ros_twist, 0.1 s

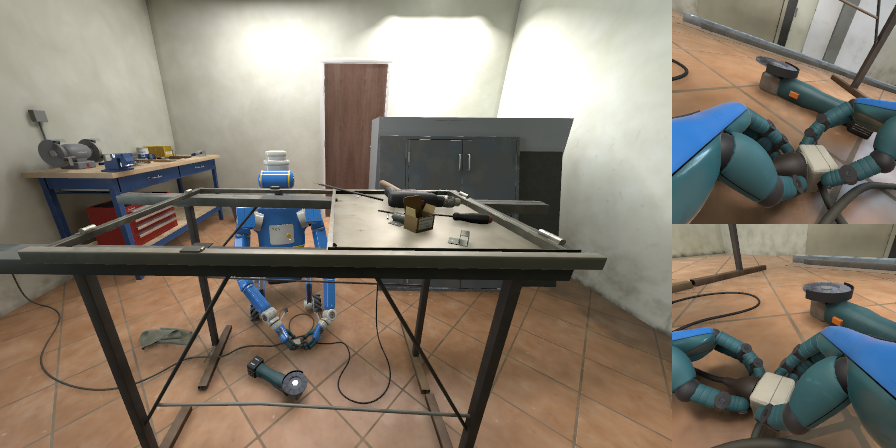R 547 34 35, 1 66 -75, 100 -1 1, 36, tips 18 18 125, 21 69 126, 4 69 125. L 546 76 25, -2 -86 -50, -100 2 0, 26, tips 16 -26 124, 21 -68 125, 3 -67 126. Base. Camera 1692 -4 1167, -92 22 -34, 23 97 1

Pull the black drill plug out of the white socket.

right_twist: {linear: {x: 0.002, y: -0.002, z: -0.007}, angular: {x: -0.19, y: 0.03, z: 0.01}}
right_gripper: {position: 0.021}
right_thumb: {thumb_x: 0.000, thumb_y: 0.000, thumb_z: 0.000}
right_index: {index_x: 0.000, index_y: 0.000, index_z: 0.000}
right_middle: {middle_x: 0.000, middle_y: 0.000, middle_z: 0.000}
left_twist: {linear: {x: -0.003, y: -0.003, z: 0.016}, angular: {x: 0.38, y: -0.01, z: -0.03}}
left_gripper: {position: 0.011}
left_thumb: {thumb_x: 0.000, thumb_y: 0.000, thumb_z: 0.000}
left_index: {index_x: 0.000, index_y: 0.000, index_z: 0.000}
left_middle: {middle_x: 0.000, middle_y: 0.000, middle_z: 0.000}
cmd_vel: {linear: {x: 0.000, y: 0.000}, angular: {z: 0.00}}
